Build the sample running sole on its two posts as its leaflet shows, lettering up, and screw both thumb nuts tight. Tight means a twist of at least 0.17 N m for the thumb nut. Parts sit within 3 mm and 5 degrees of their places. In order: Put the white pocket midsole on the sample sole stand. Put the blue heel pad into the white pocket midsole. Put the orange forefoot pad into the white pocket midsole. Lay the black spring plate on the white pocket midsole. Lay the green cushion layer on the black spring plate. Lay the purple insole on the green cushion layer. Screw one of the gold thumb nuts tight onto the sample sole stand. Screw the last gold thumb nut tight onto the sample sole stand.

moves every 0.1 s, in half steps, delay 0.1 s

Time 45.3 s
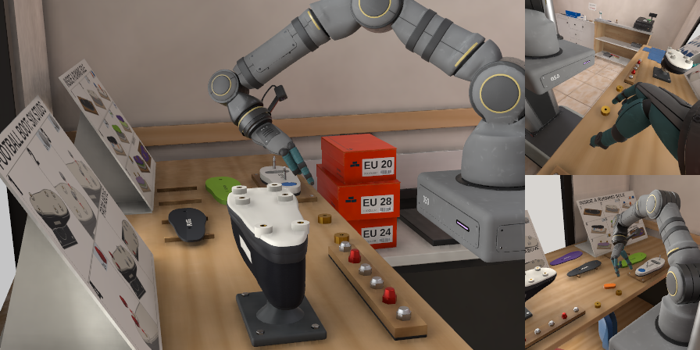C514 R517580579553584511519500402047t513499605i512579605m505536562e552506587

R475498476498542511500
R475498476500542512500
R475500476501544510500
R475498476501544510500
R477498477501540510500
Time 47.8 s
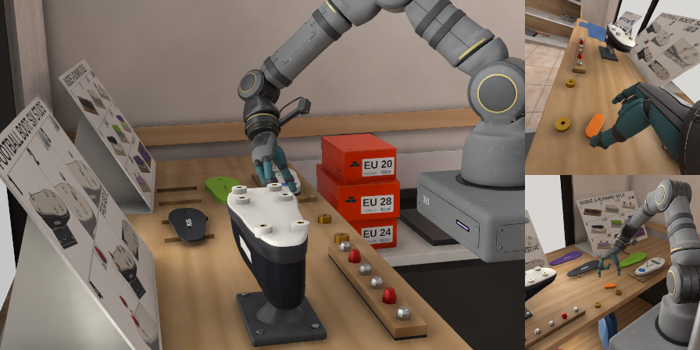C514 R508587568539591483459500409047t513499605i512579605m505536562e560498588

R513548494
R511536495
R507526497
hold
hold
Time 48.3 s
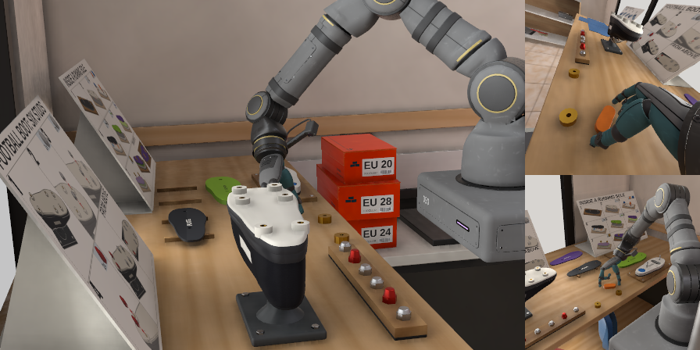C514 R511596567538591482457500410047t513499605i512579605m505536562e558501590

R500500500
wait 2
Rt500504500i500496500
hold
Rt500504500i500496500
Rt500504500i500496500
Ri500496500
Rt500503500i500496500
Rt500503500i500496500
Rt500503500i500496500
Rt500503500i500495500
Rt500499500i501500500
Rt500504500i500496500m500500499
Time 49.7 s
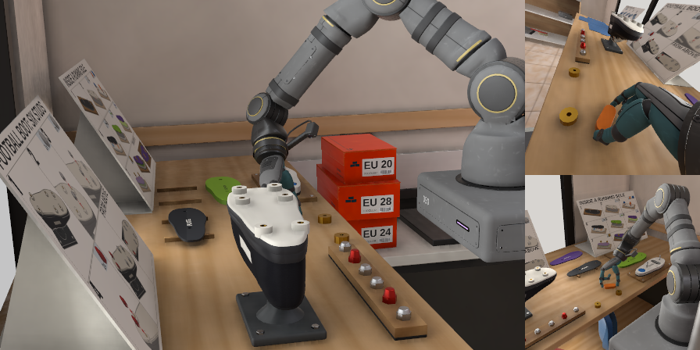C514 R511596567538591482457500410033t513507605i512569606m505536562e557501590

Rt501509499i501491499m500500497
Rt501513499i501488498
Rm500500497
Rt501514499i501487499m500500497
Ri501487499
Rm500500497
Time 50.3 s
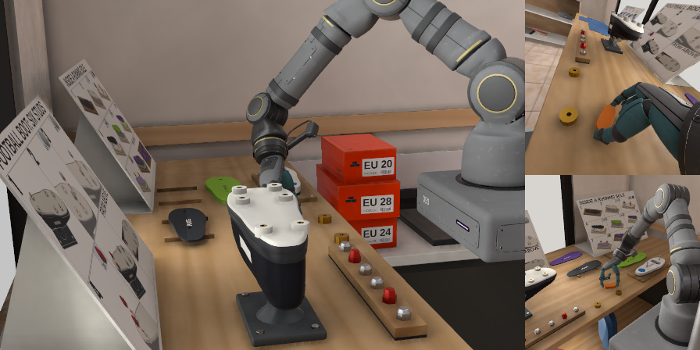C514 R511596567538591482457500410031t513508604i513568605m505537558e557501590

hold
hold
R496482507m500500498
R491462513500504500500
R486446529500510500500
R485440545500516500500m500501499
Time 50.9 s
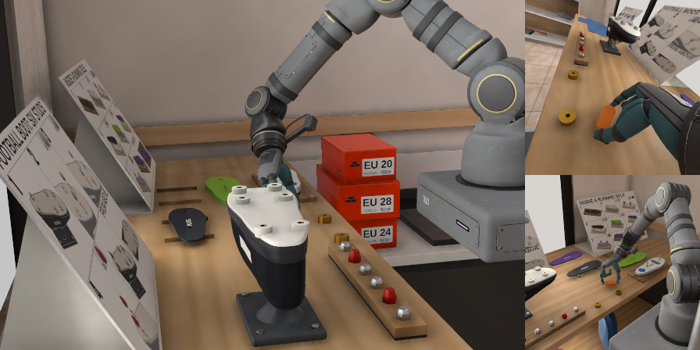C514 R510592568538591482456500410031t513508605i513567605m505537554e558500590

R487438568500524500500
R489440586500530500500
R493448601500538500500
R494456611500542500500
R498468616498544499500
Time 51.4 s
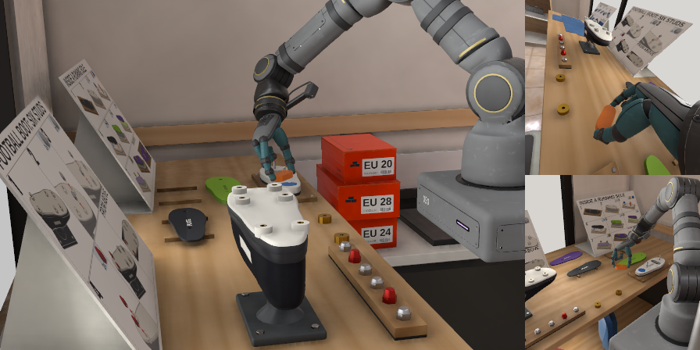C514 R507579586533591474437500422032t513508605i513567605m505538553e565495592

R497478618500546500500
R499492619500546500500
R498504616500546500500
R498516616500544500500
R499524614501544498500
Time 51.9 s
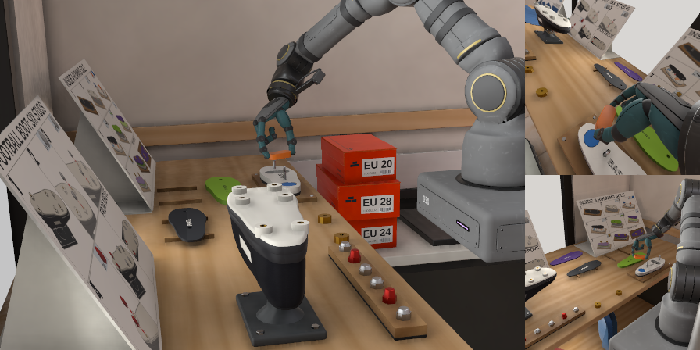C514 R506576613521591463413500450032t513508605i513567605m505538553e569496600

R499526607500542500500
R500526595502538501500
R499522578502532501500
R500518562503524499500
R497510537500514500500
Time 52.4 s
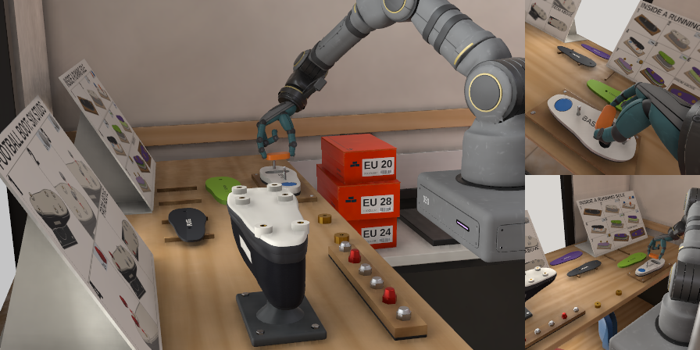C514 R506581635510591459402500478032t513508605i513567605m505538553e570503608

R499504516
R499502502500502500500
hold
hold
hold
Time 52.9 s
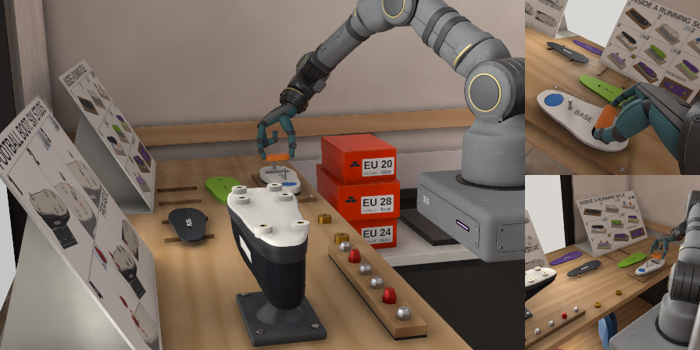C514 R506583638508591458402500482032t513508605i513567605m505538553e570505610

hold
R500502500
R500506500
R500510500
R498512499
R498512499500502500500
R498512499
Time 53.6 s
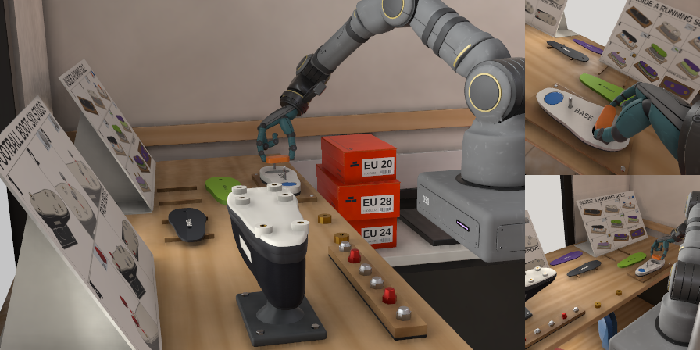C514 R506584638508591458402500482032t513508605i513567605m505538553e570506610

R501514498
R501514498
R499514497
R498512499
R498512499
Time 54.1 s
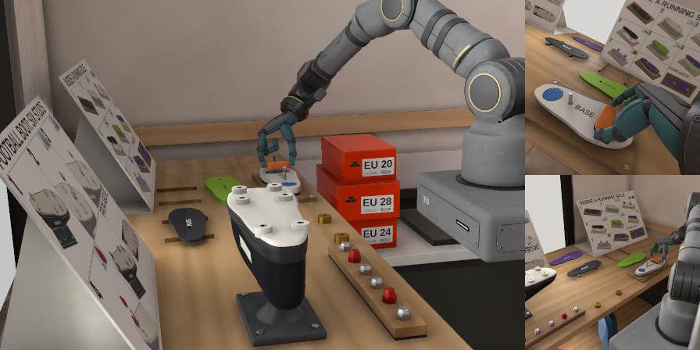C514 R506587638508591458401500483032t513508605i513567605m505538553e569507611

R500512500
R500512500502502501500
R498512499
R500500500500500500500
hold
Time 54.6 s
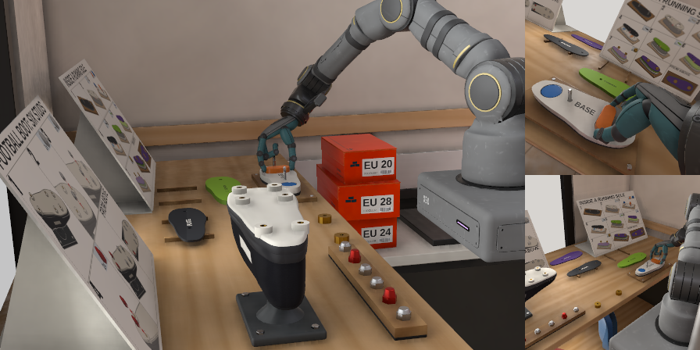C514 R506590638507591459401500484032t514508605i513567605m505538553e569508612

hold
hold
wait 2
Rt500512499i500489498
Rt500505500i500495500
R498498499t500499500i500501500
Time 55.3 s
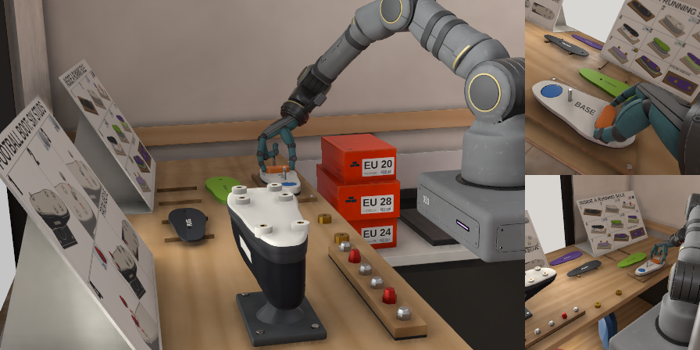C514 R506590638507591458401500483032t514508605i513568605m505538553e569508612

hold
Rt500498500i500501500
Rt500498500i500502500
Rt500498500
hold
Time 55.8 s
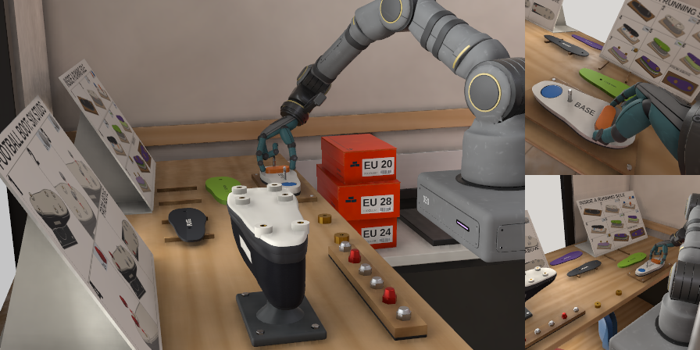C514 R506589638507591458401500483036t514506605i513571606m505538553e569508612

Rt499500500i500502500m500499504
Rm500499506
Rm500499506
Rm500500505
hold
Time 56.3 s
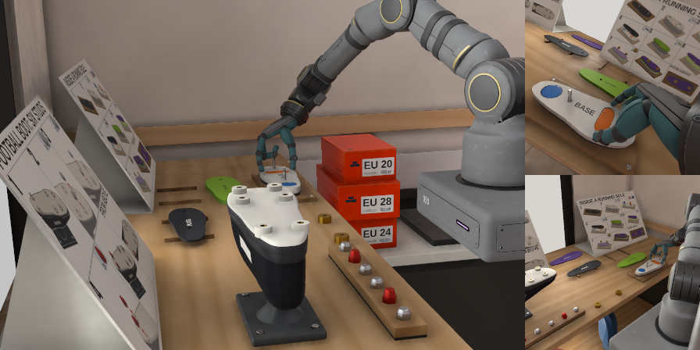C514 R506589638507591458401500483036t513505605i513573606m505536559e569508612

hold
R497482493m500500501
R493464486503500499500
R482452469504500501500
R472452451504500501500
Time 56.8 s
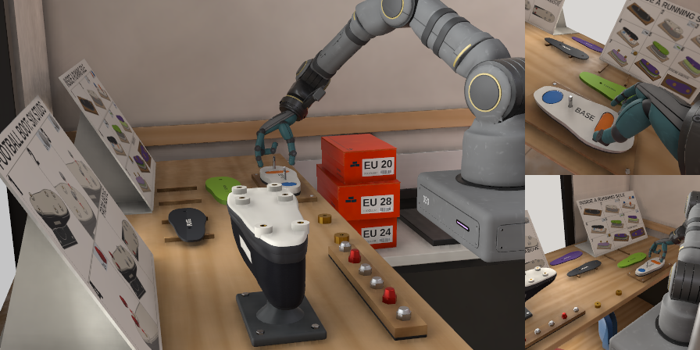C514 R505585636507591459401500483037t513505605i513573605m505536562e570506610

R461456429506500502500
R451460410509500501500
R442468395513500502500
R438474387513500502500
R434484385512500503500
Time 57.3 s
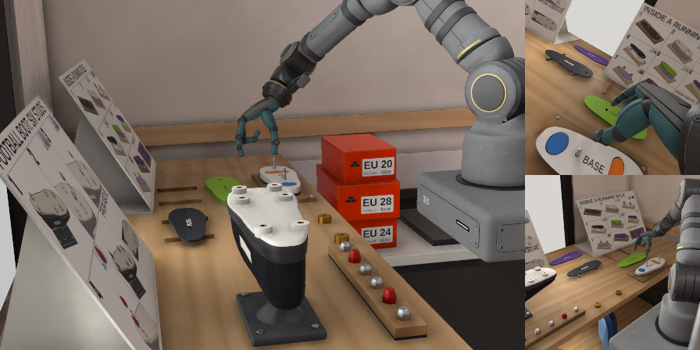C514 R495577618506594466401500484037t513505605i513573606m505536562e570496599

R434490385512500503500
R434500382512498503500
R435508383513498502500
R435516383513500502500
R436522386512500503500
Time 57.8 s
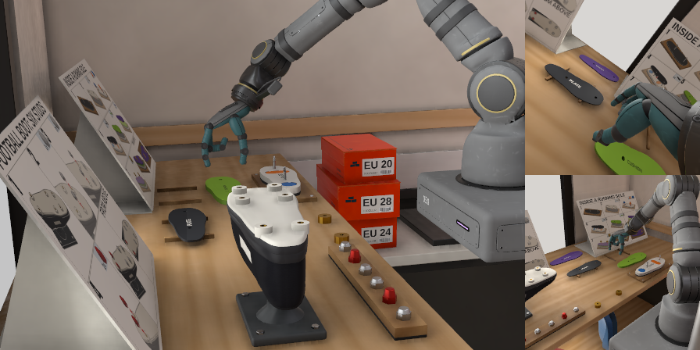C514 R479576592505597475402501483036t513505605i513573606m505536562e566492587

R440524394512500503500
R447524406511500502500
R456518421508500503500
R467514438506500502500
R481508464503500502500
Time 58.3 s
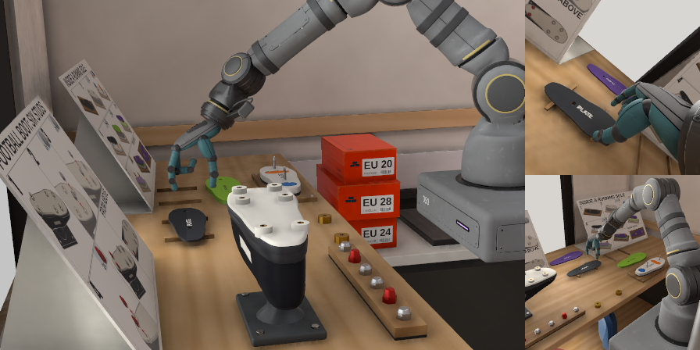C514 R467581570504599483401501483036t513505605i513573606m505536562e558495577

R491502485
hold
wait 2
Rt500499500i501503500m500500504
Rt500494500i502508500m499501517
Rt500488500i504511500m498524537
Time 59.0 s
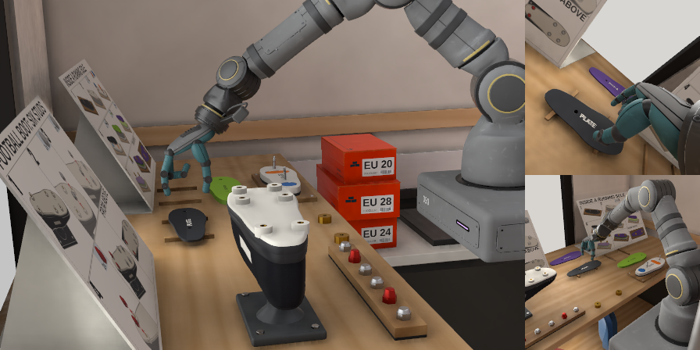C514 R465582567503599485401500483037t513505605i513573606m505536563e557497574

Rt500486499i504512499m499546537
Rt500490498i503509498m499545523
Rm500530507
Rm500515500
Rt500499500
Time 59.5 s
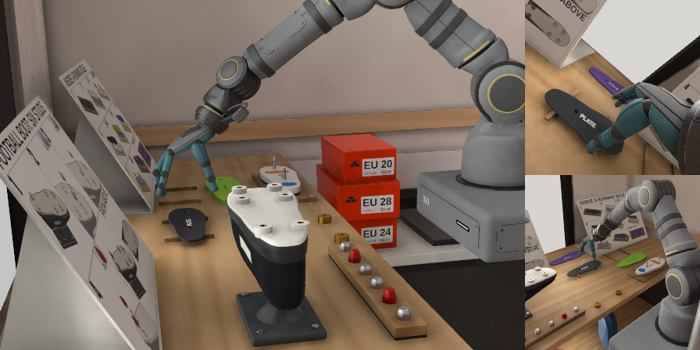C514 R465582567503599485401500483081t513490603i517587605m503582606e557497574

hold
hold
R500502500t500503501i500501500m500498500
R500514500
R499530497
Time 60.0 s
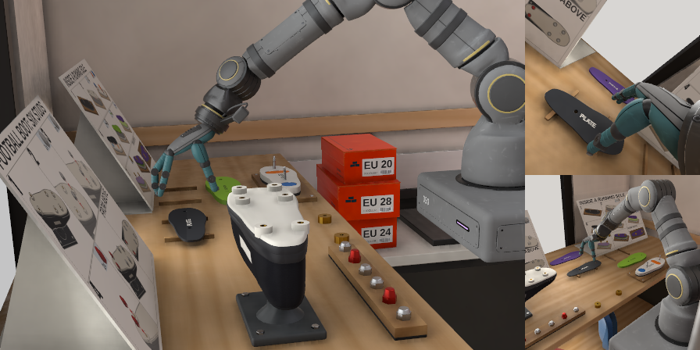C514 R465582567503599485401500483081t513491604i517586605m503588605e557497574

R501542496
R502546494
R502544494
R501540496
R501532496
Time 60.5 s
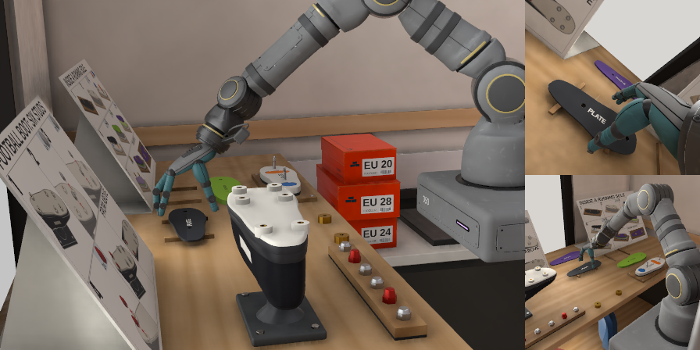C514 R466592565503599485401500483081t513492604i518587605m503587605e554500576

R501522498
R501512498
hold
hold
hold
Rt500505501i500496501m500495500
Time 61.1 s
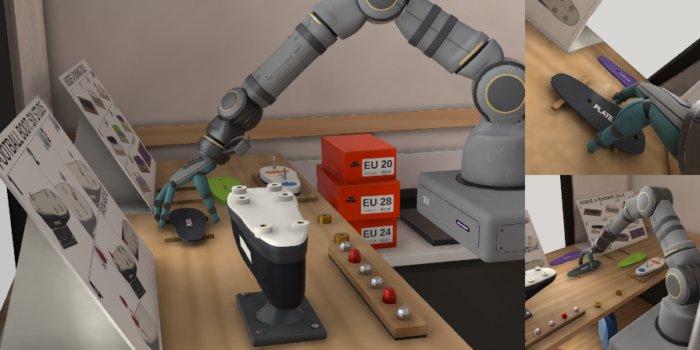C514 R466596565503599485401500483081t513492604i518587605m503587605e552502578

hold
Rt500505500i500496500m500495500
Rt500503500i500497500m500495500
Rt500503500i500497500m500495500
Rt500503500i500497500m500495500
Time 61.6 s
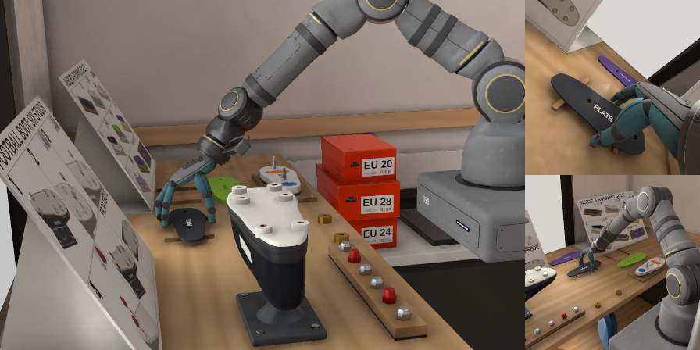C514 R466596565503599485401500483069t513498605i517581606m504580605e552502578

Rt500503500i500497500m500495500
Rt500503500i500497500m500495500
Rt500503500i500497500m500495500
Rt500498500m500501500
Ri500497500m500501500
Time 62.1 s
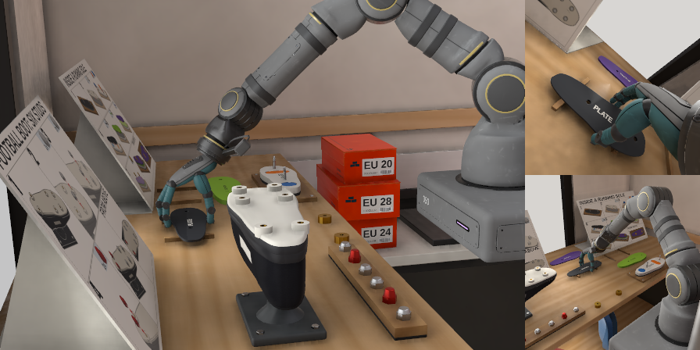C514 R466596565503599485401500483063t513500605i517576606m504575605e552502578

hold
Rt500499500i500498500
Rt500499500i500497500
hold
Rt500499500i500497500
Ri500497500
Rt500499500
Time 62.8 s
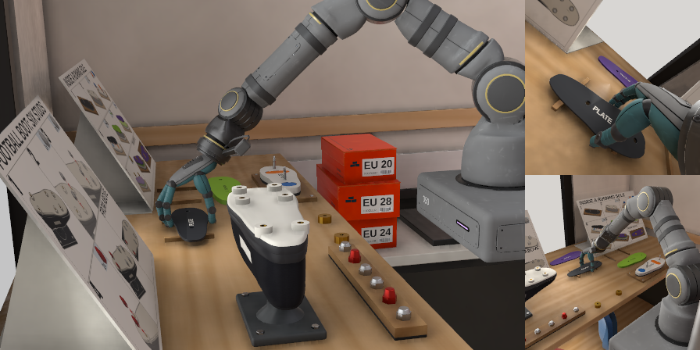C514 R466596565503599485401500483063t513498605i517571606m504576605e552502578

Ri501497500
hold
Ri500500499
Rt500511501i500495499m500496499
Rt501522501i499488498m500493499
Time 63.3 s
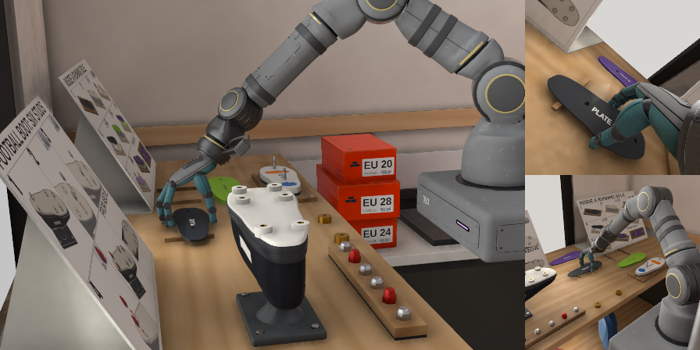C514 R466596565503599485401500483063t513497605i518569605m504576605e552502578

Rt501529499i499483497m500491499
Ri499482497
Rt501527498i500480497m500491499
R501496503
R504482508
R509464515m500492499
